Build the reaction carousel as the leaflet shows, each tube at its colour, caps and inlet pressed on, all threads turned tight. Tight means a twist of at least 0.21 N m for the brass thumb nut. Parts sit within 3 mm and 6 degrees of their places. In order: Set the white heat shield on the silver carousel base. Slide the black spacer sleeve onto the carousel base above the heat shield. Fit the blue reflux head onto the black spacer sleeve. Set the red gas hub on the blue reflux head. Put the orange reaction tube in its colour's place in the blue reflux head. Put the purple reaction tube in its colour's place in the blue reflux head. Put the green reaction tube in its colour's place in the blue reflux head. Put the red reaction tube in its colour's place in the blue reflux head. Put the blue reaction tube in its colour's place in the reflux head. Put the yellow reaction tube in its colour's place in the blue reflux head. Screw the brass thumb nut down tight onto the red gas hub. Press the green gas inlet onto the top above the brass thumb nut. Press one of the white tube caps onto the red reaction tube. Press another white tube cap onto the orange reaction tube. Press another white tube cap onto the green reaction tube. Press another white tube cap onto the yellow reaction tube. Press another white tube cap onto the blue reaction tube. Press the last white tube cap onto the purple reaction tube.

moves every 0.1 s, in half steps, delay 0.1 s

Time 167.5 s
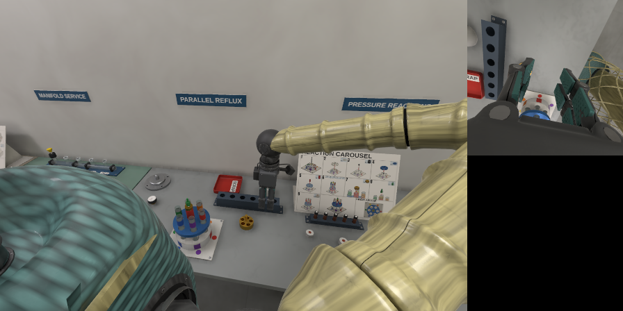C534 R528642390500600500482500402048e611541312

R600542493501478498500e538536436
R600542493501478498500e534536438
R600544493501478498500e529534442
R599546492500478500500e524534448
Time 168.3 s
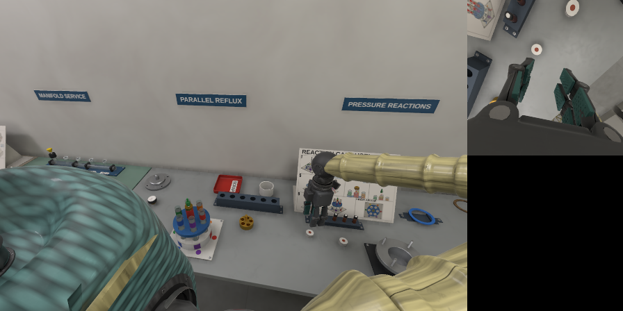C534 R572662387499600500516500401048e623555288

R595554494500480497500e512530471
R589550494500484497500e508526479
R581548496500488500500e505520486
R565540496500492500500e505520486
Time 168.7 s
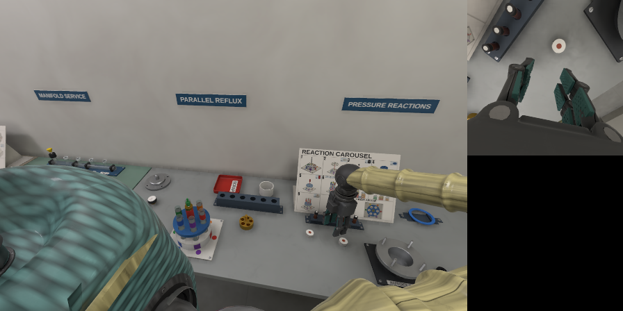C534 R593674385500600500529500404048e624561283

R545528496501496498500
R524516498
hold
hold
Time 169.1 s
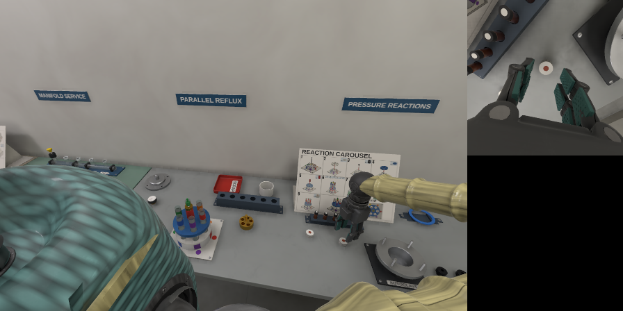C534 R602680384500600500532500405048e625563282

hold
hold
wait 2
R497498500
hold
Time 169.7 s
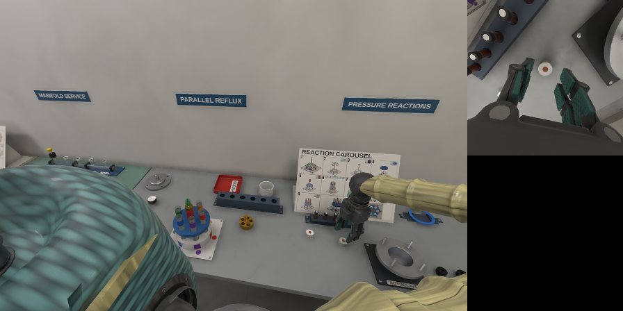C534 R602680384500600500531500405048e625563282

hold
R499498502
hold
R497502500
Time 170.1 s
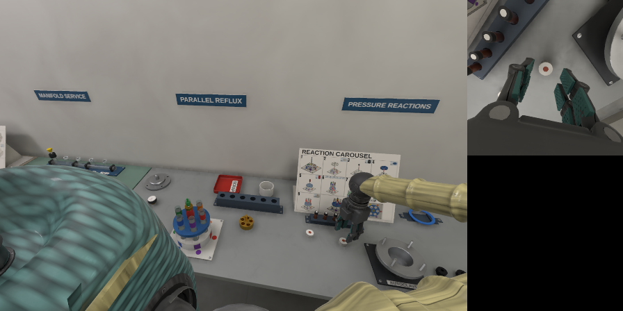C534 R601679385500600500531500405048e625563282

R498522499
R498540499
R500544500
R500538500
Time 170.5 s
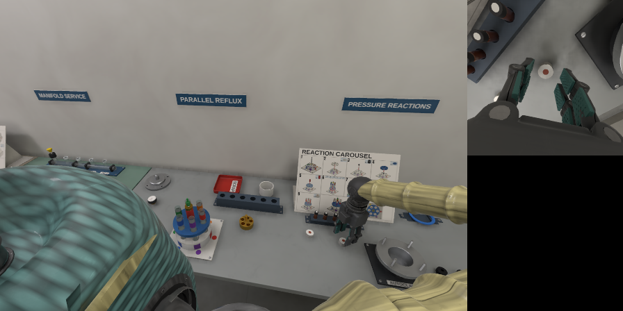C534 R601686385500600500532500405048e624565285

R498536499
R498532499e498514513
R497518500e500514503
R498506499e501510498
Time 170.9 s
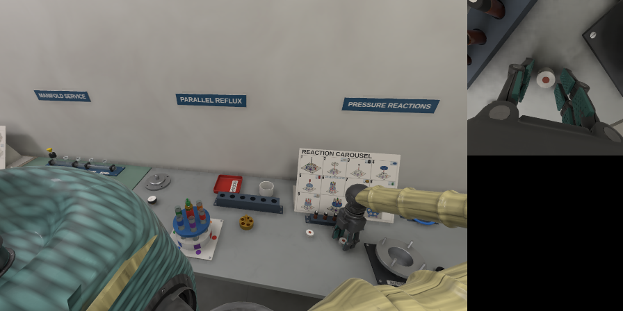C534 R601693385500600500531500405048e624568288

hold
R498498499500500500467
hold
R499500502
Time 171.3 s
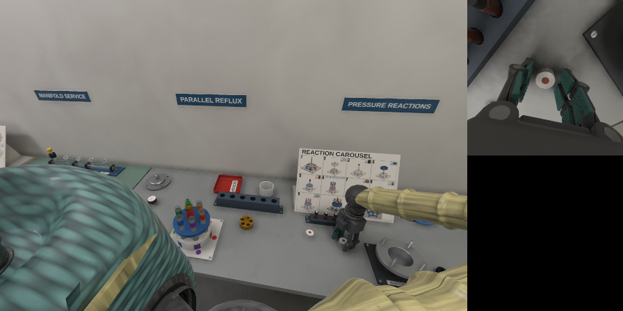C534 R601693384500600500531500405032e624568287

hold
hold
hold
R497476500
R492452501
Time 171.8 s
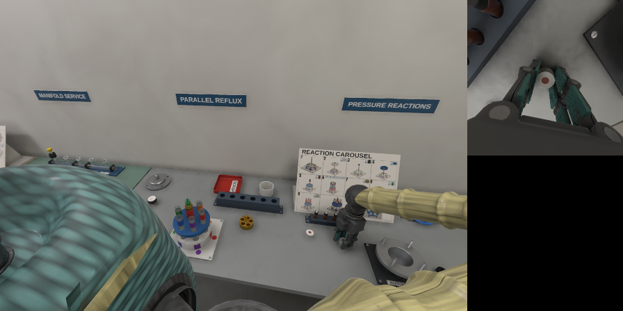C534 R601693384500600500531500405027e624568288

R469432502
R442428501
R419432504e495472506
R408442506e494478515
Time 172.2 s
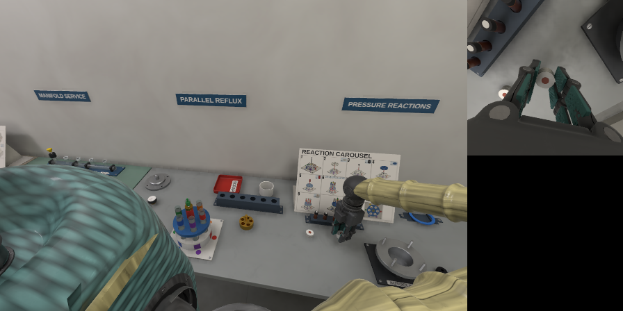C534 R593679385500600500531500405027e624561285

R405448506e491478526
R402452507e488476536
R401456506e487474538
R400458507e483472542
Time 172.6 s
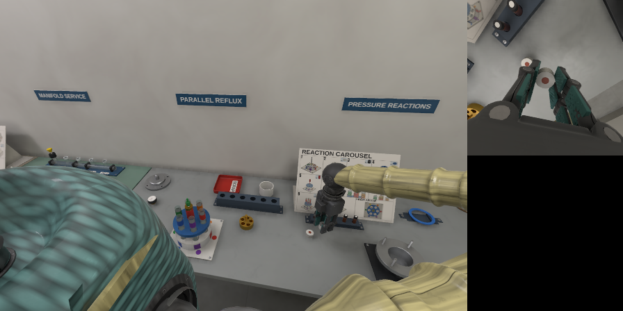C534 R572668386500600500531500405027e622556292

R400460507e480478550
R400460507e478474553
R398464506e474472558
R398464506e470474560
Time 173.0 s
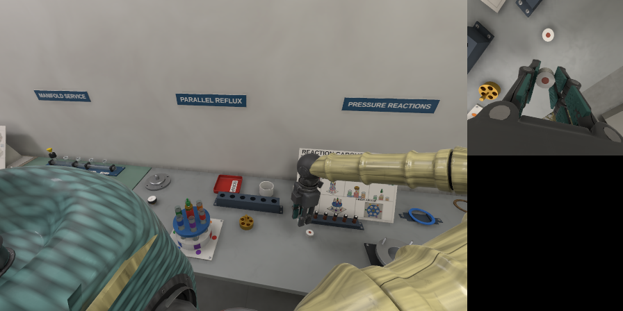C534 R551659388500600500531500405027e617550304

R397464508e469476562
R397466508e464474565
R398468509e460474567
R398470509e453472570
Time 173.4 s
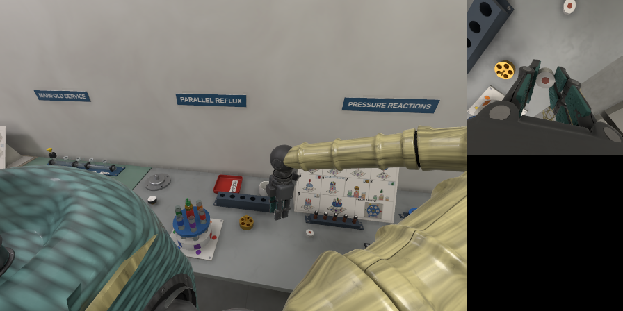C534 R529652389500600500531500405027e609544318

R397470508e450476570
R397470508e444478571
R397474508e442480571
R396478509e437480570
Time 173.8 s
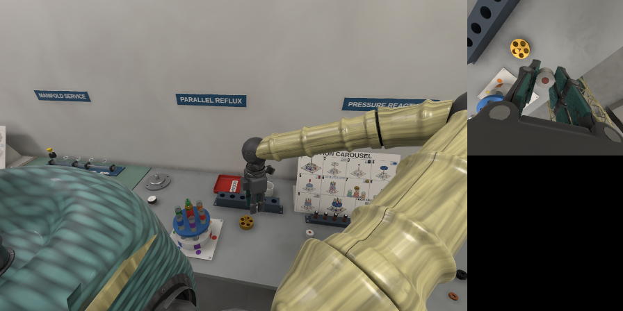C534 R507645391500600500532500405027e597538334

R394480511e432482571
R393484510e427486570
R394486508e427490568
R397492508e424494565
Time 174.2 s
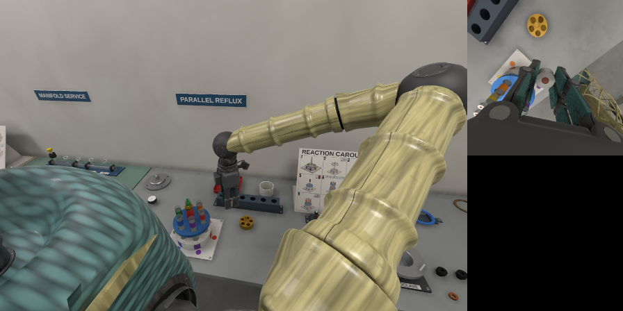C534 R484642393500600500531500405027e581535349

R404496508e426496559
R417502508e436500549
R438502506e451502536
R460502503e468504523
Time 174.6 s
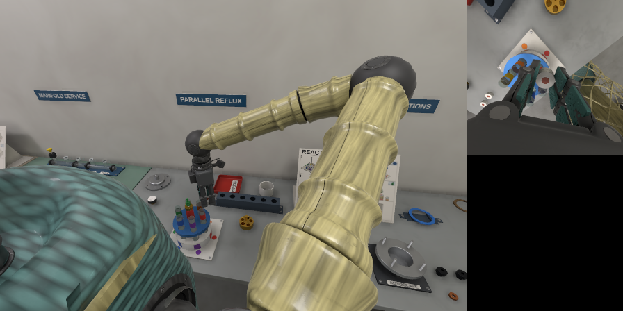C534 R464641395500600499532499405027e567534360

R482502501e484504511
Re496502502
hold
hold
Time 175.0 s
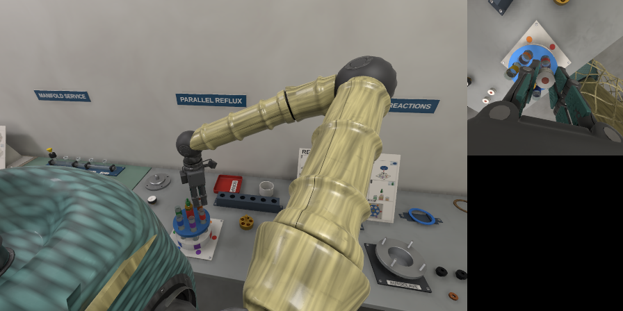C534 R461642395500600500532500405027e565535362

hold
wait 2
R502500501
hold
hold
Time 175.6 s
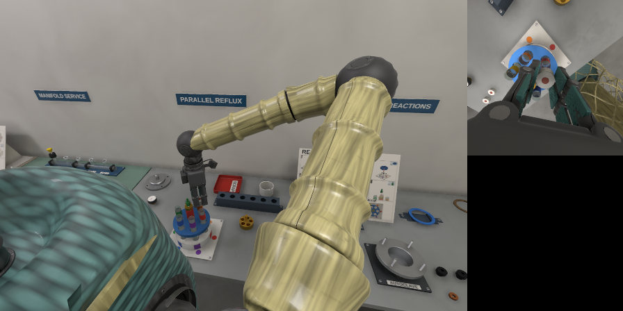C534 R461642396500600500532500405027e565535362

hold
R500522497
R500544497e495524514
R500548500e494530515
R500542500e493524512
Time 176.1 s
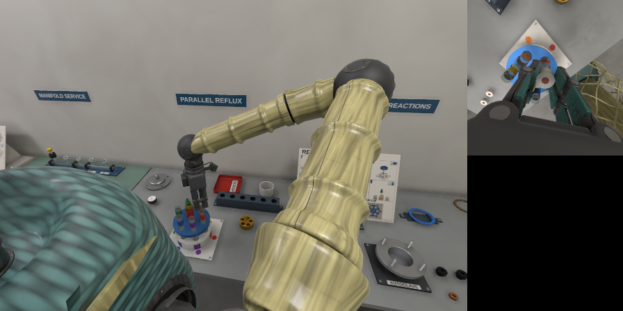C534 R461648395500600500532500405027e565539364

R498536499e496520509
R500530497e497520508
R500528500e497518508
R500530500e494516508
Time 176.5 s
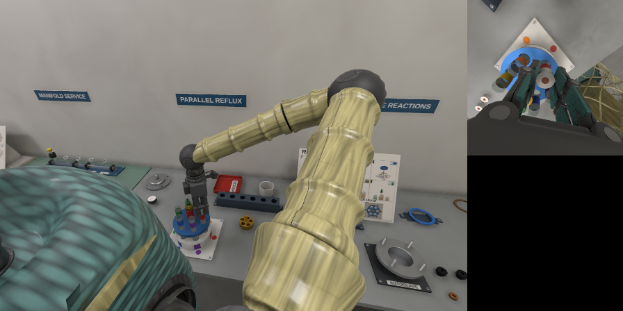C534 R461654395500600500531500405027e564542365

R500530500e494516508
R500528500e495516506
R500516500e498510503
R501504498e504504498
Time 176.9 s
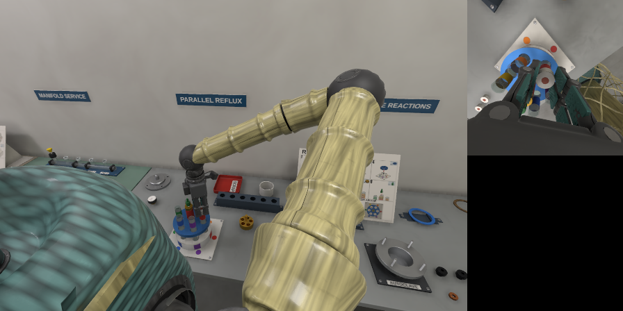C534 R461654395500600500532500405027e563542365

R500492500e502498497
R500482500e504492495
R500482500
hold
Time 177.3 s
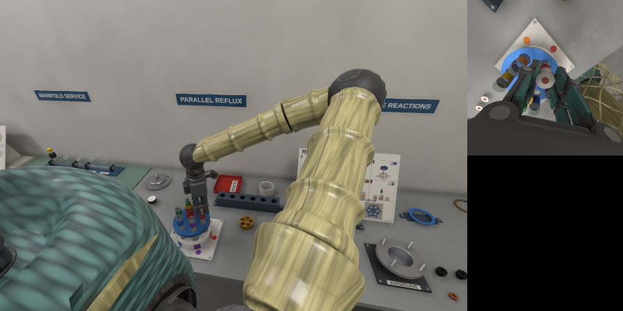C534 R461652396499600500532500405027e564541365

hold
hold
R498504499
R498510499
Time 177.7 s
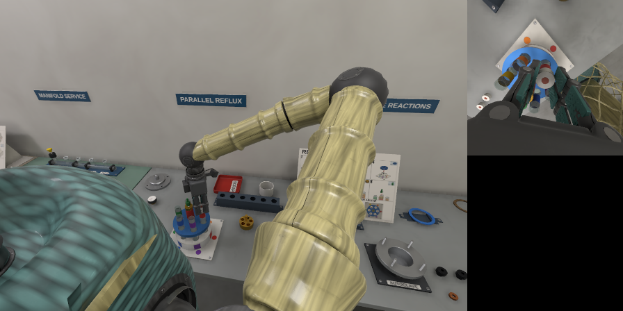C534 R461652396499600500532500405027e564541365

R500514500
R500512500500500500510
hold
hold
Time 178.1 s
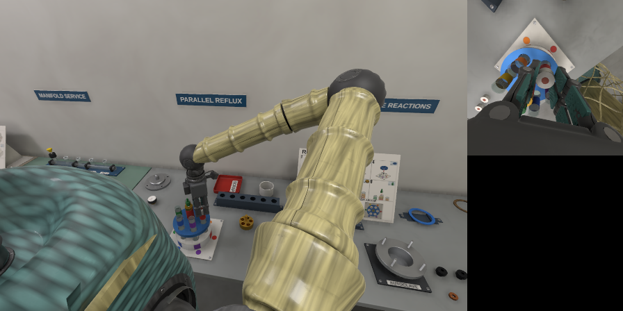C534 R461654395500600500532500405032e564542365

hold
R500496500
R500476500e505490494
R506452499e512476484
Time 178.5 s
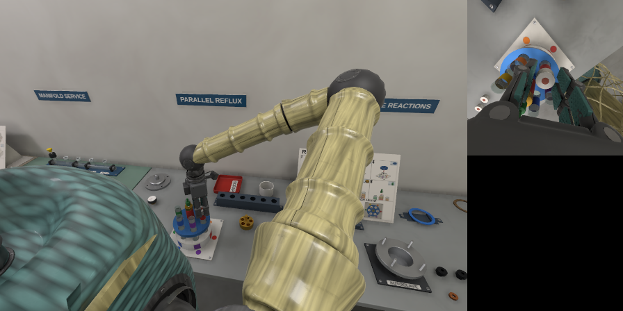C534 R461653395500600500532500405038e564541365

R535442494e536468465
R568448489e565470444
R593468490e579484434
R607490490e583498430
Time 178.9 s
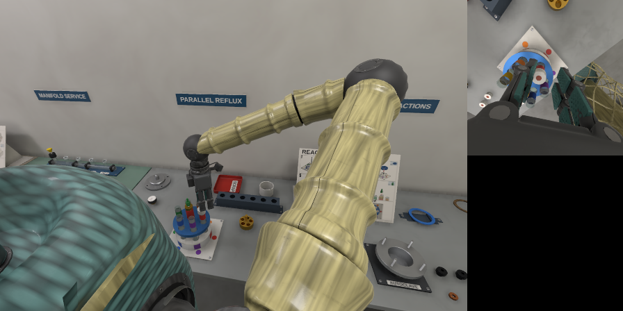C534 R471642394500600500532501405038e576535354

R610506493e581506428
R608516493498500499510e577516430
R608522496e570522433
R608528499e565524434
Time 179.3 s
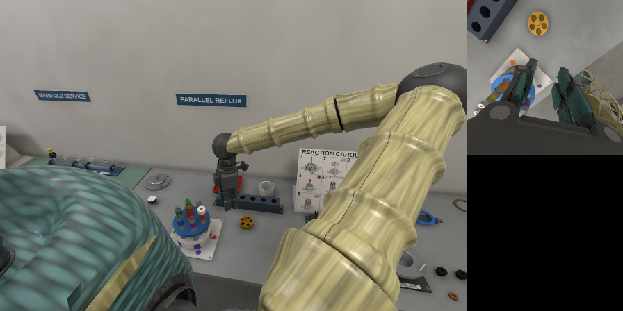C534 R494644392499600500532500405042e593538338

R606532502e559524434
R603534502e555526436
R602538501e551530438
R602542501e543528442
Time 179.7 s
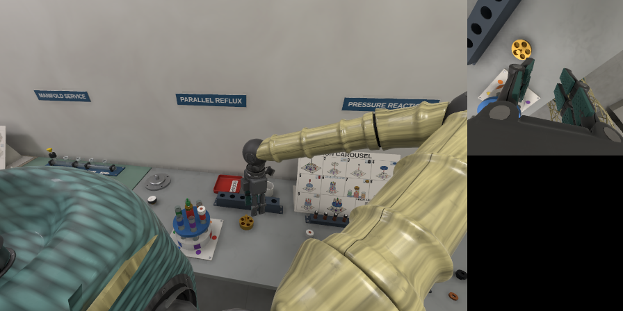C534 R518651392499600500532500405048e606544324

R600546503e538528446
R600544507e537532448
R598548506
R598552506
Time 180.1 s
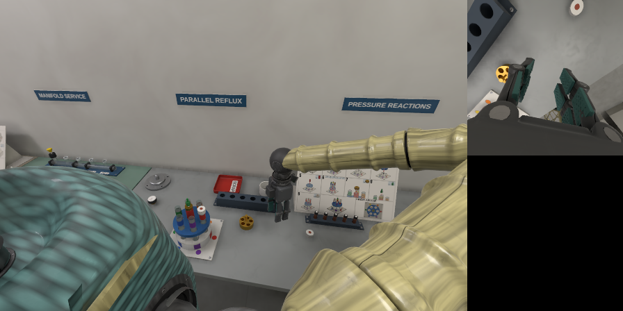C534 R540661393499600500532500405048e613551312

R597552508e522532464
R593552510e521530466
R584552508e515530476
R572544507e510524483
